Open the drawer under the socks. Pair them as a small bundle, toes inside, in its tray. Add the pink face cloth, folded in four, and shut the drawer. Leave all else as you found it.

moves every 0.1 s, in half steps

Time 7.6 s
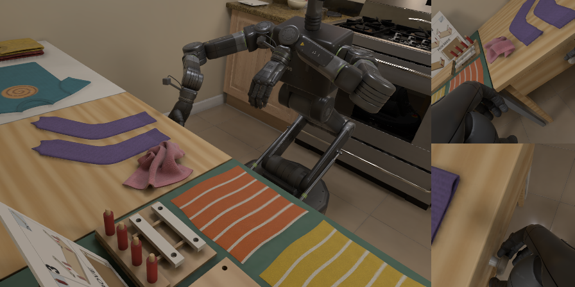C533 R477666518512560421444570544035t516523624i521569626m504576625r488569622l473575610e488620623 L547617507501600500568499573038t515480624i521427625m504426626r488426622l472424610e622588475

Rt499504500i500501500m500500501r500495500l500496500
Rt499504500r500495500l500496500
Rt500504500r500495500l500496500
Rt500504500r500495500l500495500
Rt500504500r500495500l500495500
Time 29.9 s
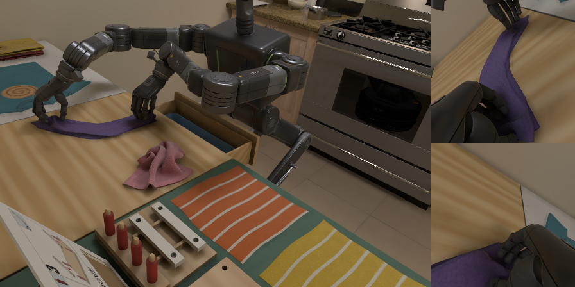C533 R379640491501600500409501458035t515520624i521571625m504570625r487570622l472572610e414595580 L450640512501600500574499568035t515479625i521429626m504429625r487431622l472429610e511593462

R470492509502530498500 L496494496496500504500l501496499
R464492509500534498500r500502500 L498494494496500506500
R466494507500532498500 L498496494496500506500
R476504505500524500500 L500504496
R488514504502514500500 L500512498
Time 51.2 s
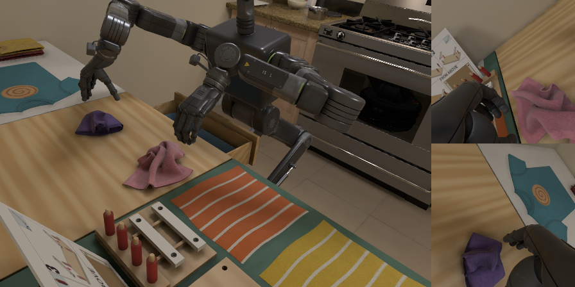C533 R420617489520598494407521529096t515488623i521604625m504606625r488607622l472603603e425566564 L492616441494600493565509576034t515478624i521428626m504429625r487428622l472426609e584585436

R490516502502514504500e508492488
R484530501504524508500e515490477
R480538501506532512500
R478544501507536514500
R478550501507536514500e516520459
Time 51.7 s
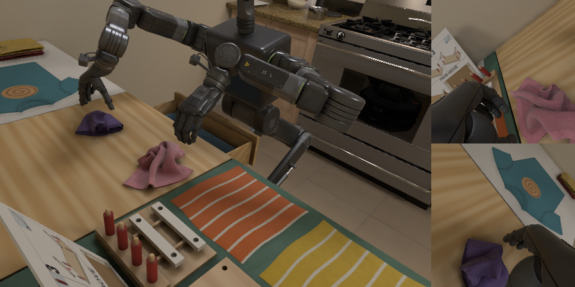C533 R416624489512599494413513547096t515488623i521604625m504606625r488607622l472603603e427567559 L492616441494600493565509576034t515478624i521428626m504429625r487428622l472426609e584585436

R482554499506530512500e518516459
R488554500506522510500e515518465
R494554502506514508500e511522470
R500554502504510506500
R500542502502506506500
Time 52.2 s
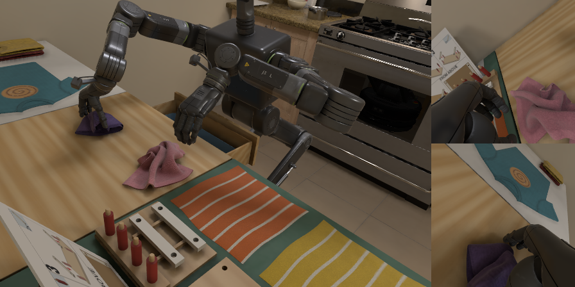C533 R413638489503600498422504562096t515488623i521604625m504606625r488607622l472603603e430571551 L492616441494600493565509576034t515478624i521428626m504429625r487428622l472426609e584585436

R500530502502504504500
R500514504
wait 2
R500498502
hold
Rt500505501i500499500m500499500r500499500l500499501
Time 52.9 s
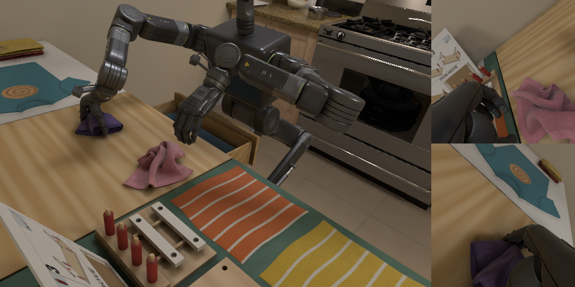C533 R413642489501600499423502564096t515488623i521604625m504606625r488607622l472603603e430573549 L492616441494600493565509576034t515478624i521428626m504429625r487428622l472426609e584585436

Rt500513502i500493501m500493500r500493500l500494503
Rt500517502i500489501m500488500r500488500l500491505
Rt500515501m500488500r500489500
Rt500512500i500496498m500488500r500489500l500492503
Rt500511500i500494499m500488500r500489500l500490502
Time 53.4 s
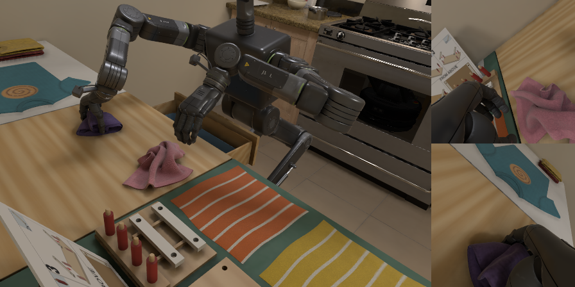C533 R413642489501600499423502564072t515506625i521592626m504593625r488593622l473592608e431573549 L492616441494600493565509576034t515478624i521428626m504429625r487428622l472426609e584585436

Rt500513500i500491500m500488500r500489500l500488501
Rt500513500i500489500m500488500r500489500l500491499
Ri500489500m500488500r500488500
Rt500508500i500490500m500488500r500488500l499494499
Rt500502500i500488500m500495500r500495500
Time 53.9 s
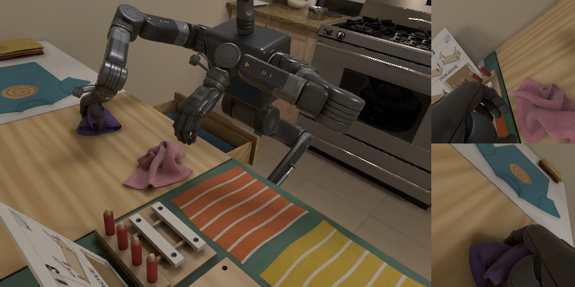C533 R413642489501600499423502564041t515520625i521578626m504575626r488575622l473577609e431573549 L492616441494600493565509576034t515478624i521428626m504429625r487428622l472426609e584585436

Rt500503500i500494500m500494500r500495499l500494500
Rt500501499i500498499m500499499r500496500l500496500
Rt501515496i500493498m500494498r500493500l500495500
Rt502526493i500487497m500492498l500495500
R502492502t502525493i500487497
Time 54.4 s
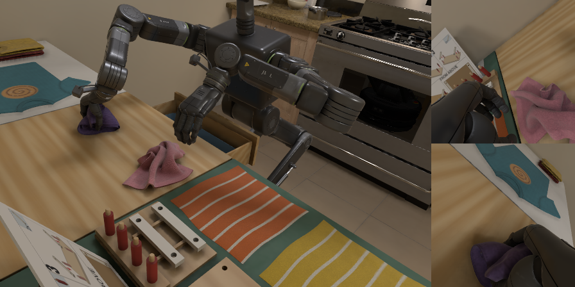C533 R413642489501600499423502564020t516532622i521567624m504568624r488567622l472569609e430573549 L492616441494600493565509576034t515478624i521428626m504429625r487428622l472426609e584585436

R502482502t501515496i500492498r500497500l500497500
R502466504t500504499i500496499m500496499r500496500l500496500
R502452508t500500501i500498501m500497500r500496500
R507450526498498498500t500497501i500500501m500498500
R514456549498498496500t500496501r500498500l500498500
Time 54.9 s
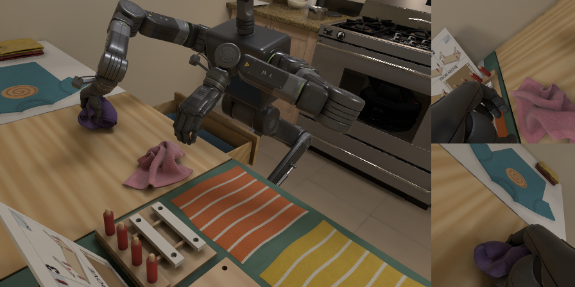C533 R413635490501600498423502563014t516535622i521564625m504565625r488562622l472564609e430569552 L492616441494600493565509576034t515478624i521428626m504429625r487428622l472426609e584585436

R519470575496496494500m500498500r500497500l500498500
R525478593494496494500t499498501
R528484603494494494500i499500500
R530484607494494492500t499499501m500499500
R528486605496494492500
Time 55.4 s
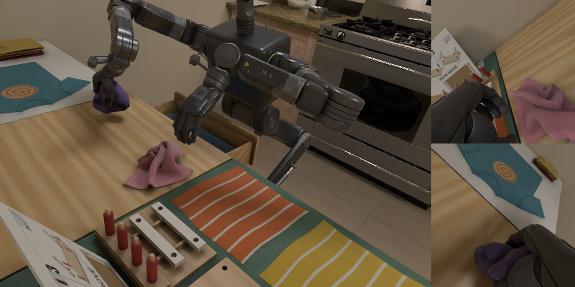C533 R419629511506600494421508560019t515530624i520565625m504564625r488560622l472562609e422563574 L492616441494600493565509576034t515478624i521428626m504429625r487428622l472426609e584585436

R528486603496496492500i501500500l500499500e482490603
R525488585496496494500
R520490565t500501500
R511494538500498496500
hold
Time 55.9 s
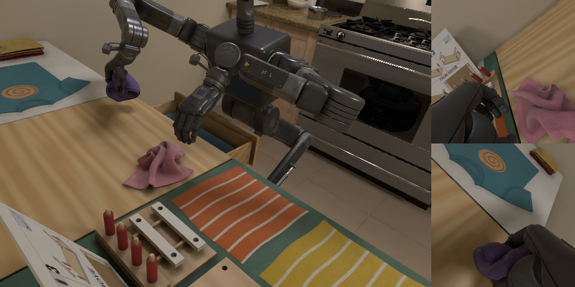C533 R424627529511599492419514557020t515529624i521565625m504564625r488560622l472561609e419562592 L492616441494600493565509576034t515478624i521428626m504429625r487428622l472426609e584585436

hold
hold
hold
hold
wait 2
B499501500
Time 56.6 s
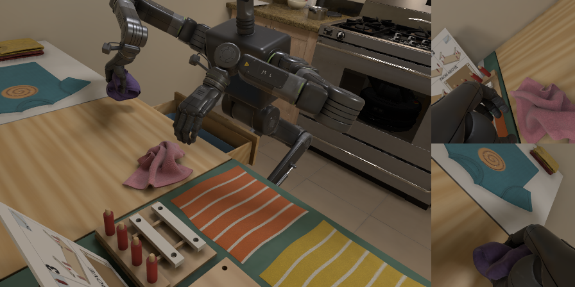C533 R424627529512599492419514557020t515529624i521565625m504564625r488560622l472561609e419562593 L492616441494600493565509576034t515478624i521428626m504429625r487428622l472426609e584585436

B497501500
R502498502 B496502500
B495502500
B495502500
B494502500
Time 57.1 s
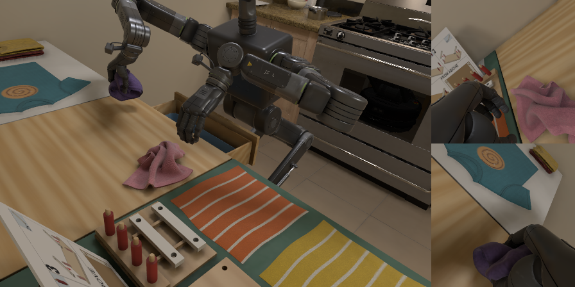C533 R426627530511599492419514557020t515529624i521565625m504564625r488560622l472561609e421562593 L494616442494600493565509576034t515478624i521428626m504429625r487428622l472426609e586585436

B493503500
B492504500
B491504500
B491504500
B491504500
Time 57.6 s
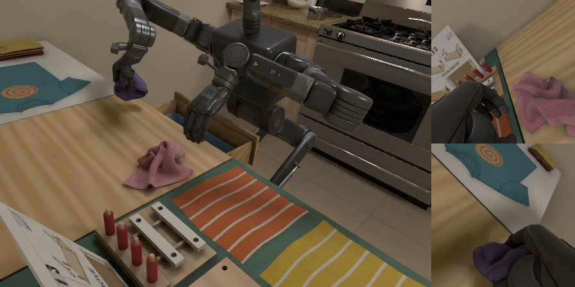C533 R430627532512599492419514557020t515529624i521565625m504564625r488560622l472561609e425562595 L498616444494600493565509576034t515478624i521428626m504429625r487428622l472426609e590585438

B490504500
B490504500
B490504500
B490505500
B489505501
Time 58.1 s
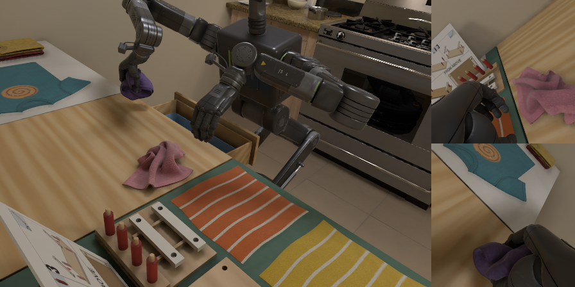C533 R436627534512599492419514557020t515529624i521565625m504564625r488560622l472561609e431562597 L503616446494600493565509576034t515478624i521428626m504429625r487428622l472426609e595585440

B490504501
B490504500
B491504499
B491504500
B492503501
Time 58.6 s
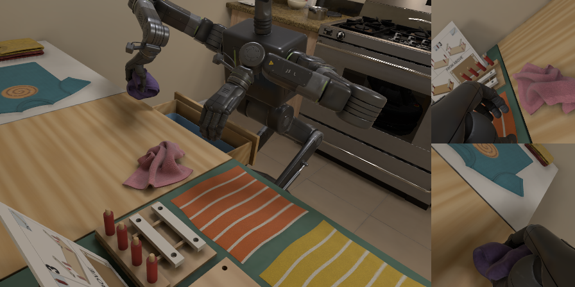C533 R441627536512599492419514557020t515529624i521565625m504564625r488560622l472561609e436562599 L508616448494600493565509576034t515478624i521428626m504429625r487428622l472426609e600585442

B492503500
B493503500
B494503500
B495502500
B496502500
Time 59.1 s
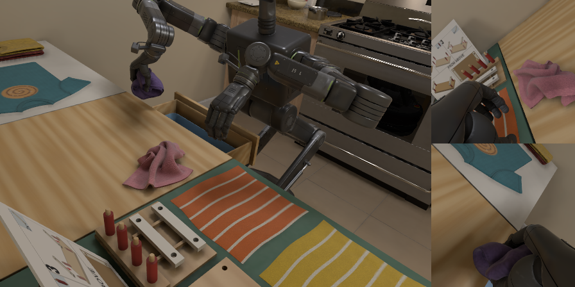C533 R444627537512599492419514557020t515529624i521565625m504564625r488560622l472561609e439562600 L512616449494600493565509576034t515478624i521428626m504429625r487428622l472426609e604585443

B497501500
hold
hold
B499501500
hold
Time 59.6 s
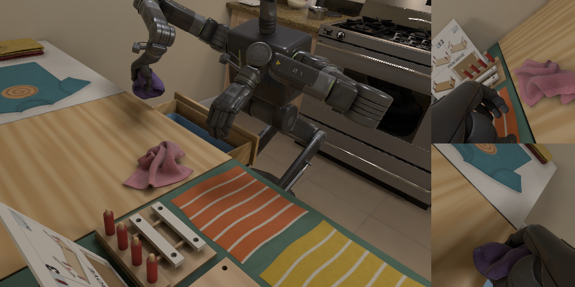C533 R445627537512599492419514557020t515529624i521565625m504564625r488560622l472561609e440562600 L513616449494600493565509576034t515478624i521428626m504429625r487428622l472426609e605585444

B498501500
B497501500
B495502500
B494502500
B494503500
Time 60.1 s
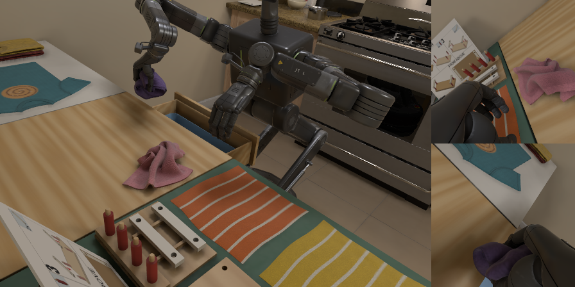C533 R447627538512599492419514557020t515529624i521565625m504564625r488560622l472561609e442562601 L515616450494600493565509576034t515478624i521428626m504429625r487428622l472426609e607585445

B493503500
B492503500
B492503500
B492504500
B491504500
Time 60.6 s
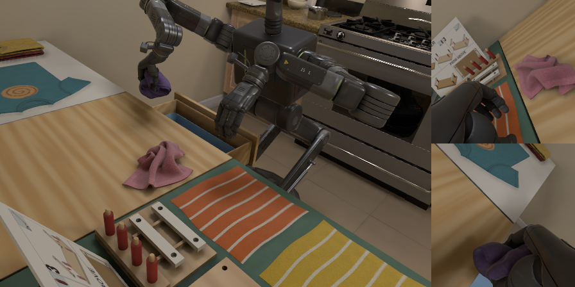C533 R451627540512599492419514557020t515529624i521565625m504564625r488560622l472561609e446562603 L519616452494600493565509576034t515478624i521428626m504429625r487428622l472426609e611585446

B490504500
B490504500
B490505500
B490505501
B490504500
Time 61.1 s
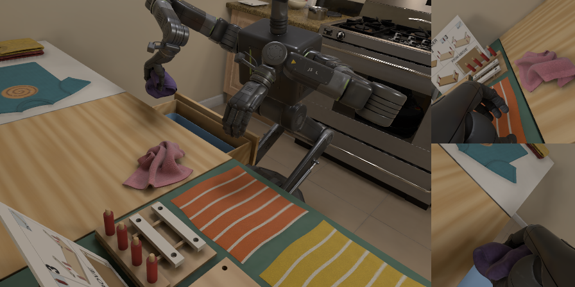C533 R456627541512599492419514557020t515529624i521565625m504564625r488560622l472561609e451562605 L524616454494600493565509576034t515478624i521428626m504429625r487428622l472426609e616585448

B490504500
B490504500
B490504500
B491504500
B492504500
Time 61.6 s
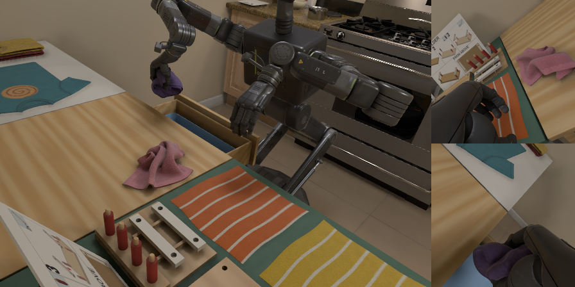C533 R462627544512599492419514557020t515529624i521565625m504564625r488560622l472561609e457562607 L529616456494600493565509576034t515478624i521428626m504429625r487428622l472426609e621585450

B493503500
B493503500
B494502500
B495502500
B496502500
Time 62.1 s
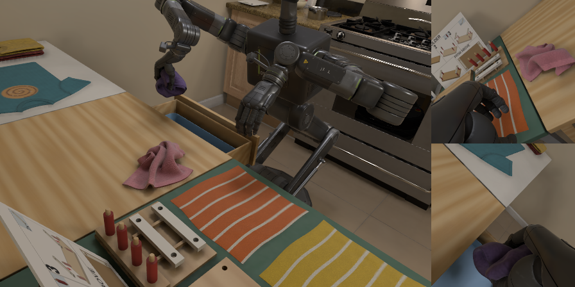C533 R465627545512599492419514557020t515529624i521565625m504564625r488560622l472561609e460562608 L533616457494600493565509576034t515478624i521428626m504429625r487428622l472426609e625585452

B497502500
B498501500
hold
B498500500
B496501500
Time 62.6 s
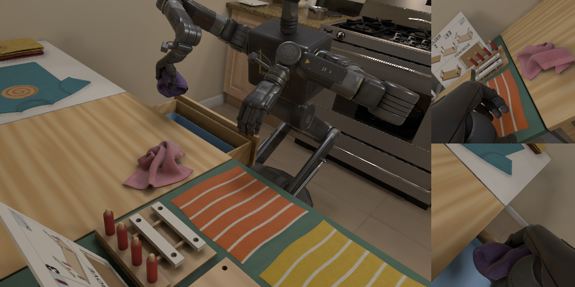C533 R466627545512599492419514557020t515529624i521565625m504564625r488560622l472561609e461562608 L534616457494600493565509576034t515478624i521428626m504429625r487428622l472426609e626585452

hold
hold
hold
hold
hold
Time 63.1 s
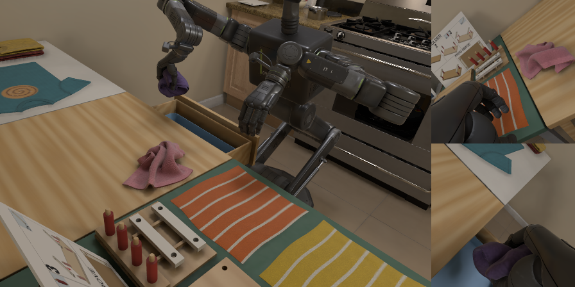C533 R467627546512599492419514557020t515529624i521565625m504564625r488560622l472561609e462562609 L535616458494600493565509576034t515478624i521428626m504429625r487428622l472426609e627585452

hold
hold
hold
hold
R500516502
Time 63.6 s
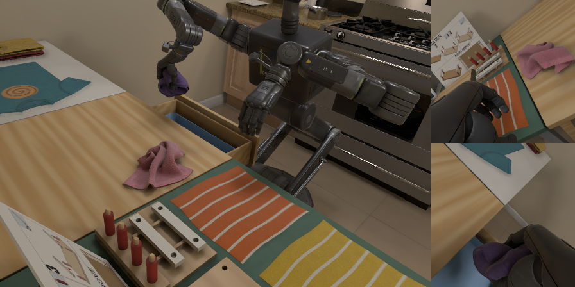C533 R467627546512599492419514557020t515529624i521565625m504564625r488560622l472561609e462562609 L535616458494600493565509576034t515478624i521428626m504429625r487428622l472426609e627585452

R500536502
R500568502
R498588500
R500602500
R500604502e489546474
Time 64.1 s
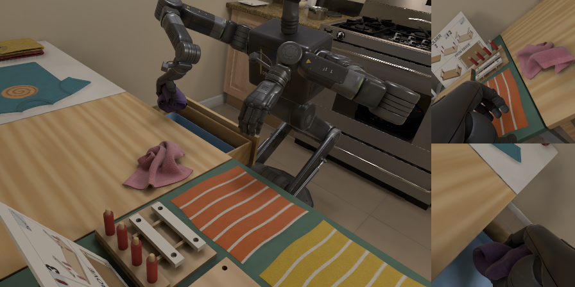C533 R466646545512599492419514557020t515529624i521565625m504564625r488560622l472561609e459570606 L535616458494600493565509576034t515478624i521428626m504429625r487428622l472426609e627585452

R500602502
R500600502
R500594502
R502588502
R502574502
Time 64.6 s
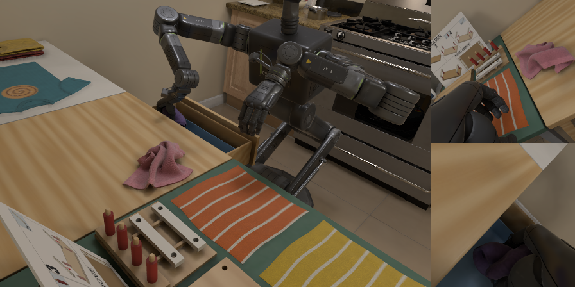C533 R466669545512599492419514557020t515529624i521565625m504564625r488560622l472561609e457582600 L535616458494600493565509576034t515478624i521428626m504429625r487428622l472426609e627585452

R502558502
R500540502
R500526502
hold
R502502502
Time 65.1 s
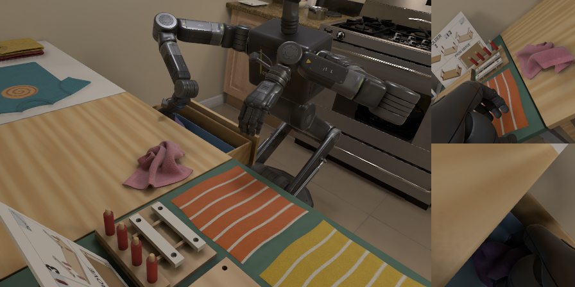C533 R466677546512599492419514557020t515529624i521565625m504564625r488560622l472561609e457587598 L535616458494600493565509576034t515478624i521428626m504429625r487428622l472426609e627585452

R500498500
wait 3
R502496502t500499500i500501500m500501500r500501500l500501501
R502494502t500487502i500512502m500512502r499513502l499514502
R500492502t500473501i500526502m500521502r499529502l500526500
R500490502t500468500i499529500m500526501r500533500l500529497e502490498
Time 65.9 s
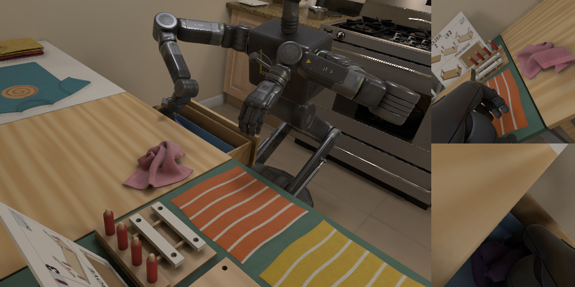C533 R466676546512599492419514557054t515512626i521583628m504579627r487579625l471580611e457587598 L535616458494600493565509576034t515478624i521428626m504429625r487428622l472426609e627585452

R502482502t500476498i500522498r501524499l501521496
R504468502i500511498m500516498r501513498l501512496
R504448504t500496499r500507498l501507497
R504428504500498500500l500505498
R508414502500490502500
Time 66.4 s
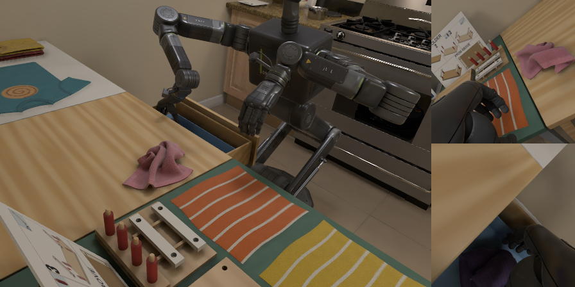C533 R467666546512599492419514556090t515494624i521599625m504599626r488599622l472599605e457582600 L535616458494600493565509576034t515478624i521428626m504429625r487428622l472426609e627585452

R512406500500480502500r500501500
R514400495502470504500
R514396493502462504500e513440520
R516394491502458504500
R516398491502460504500
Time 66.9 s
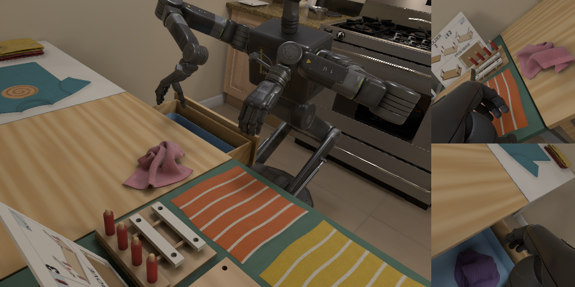C533 R470642544510599496406511532090t515494625i521599625m504600625r488600622l472600605e460569606 L535616458494600493565509576034t515478624i521428626m504429625r487428622l472426609e627585452

R514418495502466504500
R508442496502476504500
R504468498
R502486500500496500500
hold
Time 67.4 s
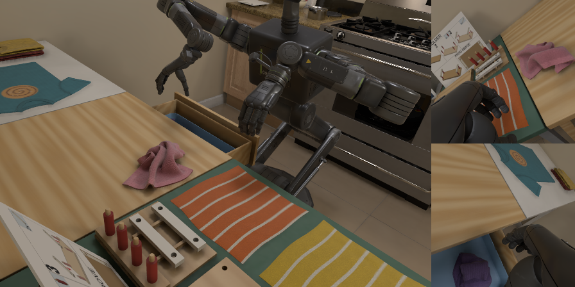C533 R472632544509600498402509519090t515494625i521599625m504600625r488600622l472600605e462563609 L535616458494600493565509576034t515478624i521428626m504429625r487428622l472426609e627585452

hold
R502494488500494500500t500502500i500497500m500498500r500497500l500498501
R503488472500486500500t500508500i500491500m500492500r500492500l501494503
R502480448500474500500t500511500i500488500m500488500r500488500l501490504
R502474432500464502500t500511500i500489500m500488500r500488500l501490503
